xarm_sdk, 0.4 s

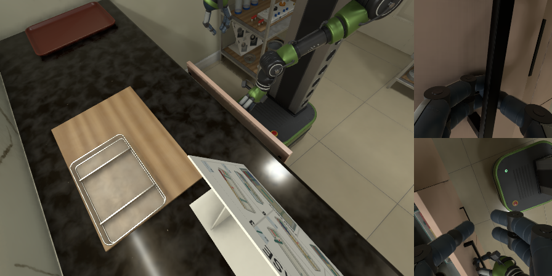R 379 -153 291, -7 2 -100, -96 26 7, 19, tips 0 -19 145, 12 18 147, -12 18 146. L 487 108 76, 83 0 -56, -56 1 -83, 0, tips 0 5 142, 12 3 142, -12 3 142. Base. Camera 869 455 773, -26 -43 -86, -79 61 -6
right.set_servo_cartesian([379.4, -152.9, 290.9, 175.8, 0.0, -105.3])
right.set_gripper_position(130)
right.move_thumb(0.0, -18.9, 145.2)
right.move_index(11.5, 17.5, 147.0)
right.move_middle(-11.5, 17.6, 146.4)
left.set_servo_cartesian([487.3, 107.6, 75.7, -124.2, 0.3, -90.5])
left.set_gripper_position(0)
left.move_thumb(0.0, 4.7, 141.7)
left.move_index(11.5, 2.6, 142.4)
left.move_middle(-11.5, 2.6, 142.3)
base.move(0.0, 0.0, 0.0)

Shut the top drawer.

right.set_servo_cartesian([380.7, -152.7, 290.5, 175.7, 0.0, -105.3])
right.set_gripper_position(132)
right.move_thumb(0.0, -19.0, 145.2)
right.move_index(11.5, 17.6, 147.0)
right.move_middle(-11.5, 17.7, 146.4)
left.set_servo_cartesian([554.9, 107.1, 76.4, -124.7, 0.2, -90.3])
left.move_thumb(0.0, -16.3, 129.0)
left.move_index(11.5, 14.7, 134.4)
left.move_middle(-11.5, 14.3, 135.1)
